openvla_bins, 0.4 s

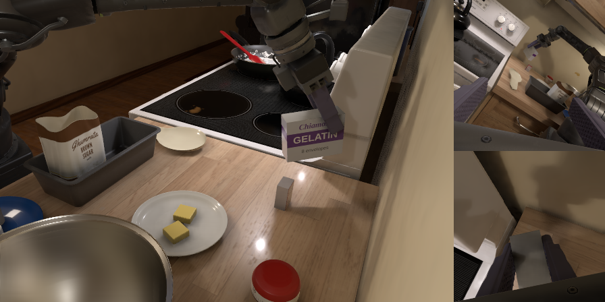R 184 -56 600, 51 70 50, 13 51 -85, 35. L -604 -378 992, 84 36 -41, -44 3 -90, 110. Camera 406, 4 -86 -51

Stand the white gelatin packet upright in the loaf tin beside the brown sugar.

58 104 148 132 93 97 76 127 128 128 128 128 128 255
